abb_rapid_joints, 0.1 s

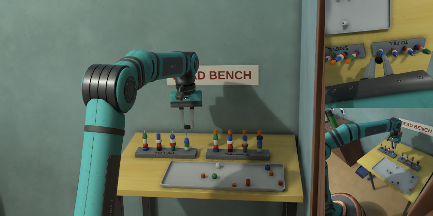R joints 30 18 83 0 79 -19, 737 -385 120, -1 0 -100, 18 98 0, 21. Camera -1025 -99 757, 95 -11 -30, -13 -99 -5
MoveAbsJ [29.6,18.2,83.0,-0.2,78.7,-19.0], vmax, fine, tool0;
g_MoveTo 20.9;

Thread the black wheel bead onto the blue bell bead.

MoveAbsJ [29.2,18.6,82.4,0.0,78.8,-18.6], vmax, fine, tool0;
g_MoveTo 16.7;
